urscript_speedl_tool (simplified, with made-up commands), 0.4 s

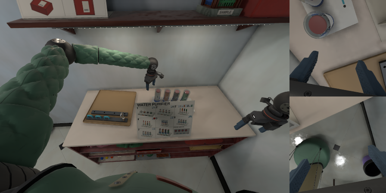R 536 501 234, 0 100 0, 99 0 -12, 110. L 48 581 649, 0 100 0, -64 0 -77, 72. Base. Head 7 47. Camera 816, 0 74 68, 100 0 0

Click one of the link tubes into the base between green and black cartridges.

right: speedl(in_tool([0.000, 0.000, 0.000, 0.00, 0.00, 0.00]), a=5)
right: rq_move(0)
left: speedl(in_tool([-0.090, 0.116, 0.034, 0.00, 0.00, -0.73]), a=5)
left: rq_move(88)
set_base([0.000, 0.000, 0.000])
set_head([0.00, 0.00])
